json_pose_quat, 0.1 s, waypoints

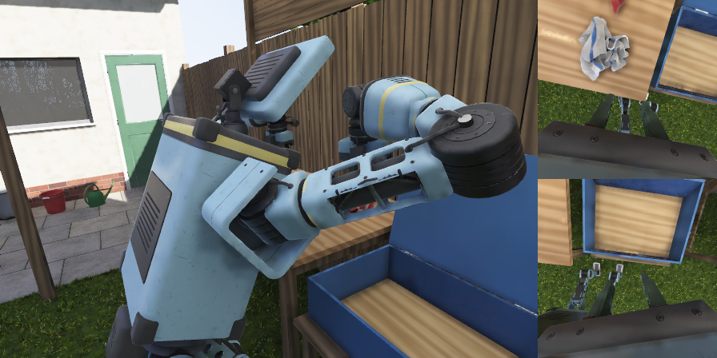R 342 -222 533, 9 0 -100, 33 -94 3, 46. L 362 190 516, 9 0 -100, -1 -100 0, 47. Base. Camera -197 -725 776, 46 84 -28, 87 -49 -6
{"right": {"position": [0.342, -0.222, 0.533], "rotation": [0.008, 0.985, 0.168, 0.042], "gripper": 0.046}, "left": {"position": [0.362, 0.190, 0.516], "rotation": [0.002, -0.999, 0.007, -0.047], "gripper": 0.047}, "base": [0.000, 0.000, 0.000]}

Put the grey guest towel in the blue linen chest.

{"right": {"rotation": [0.009, 0.984, 0.171, 0.042]}, "left": {"position": [0.361, 0.190, 0.517], "rotation": [0.003, -0.999, 0.009, -0.047]}, "base": [-0.009, 0.063, 0.001]}
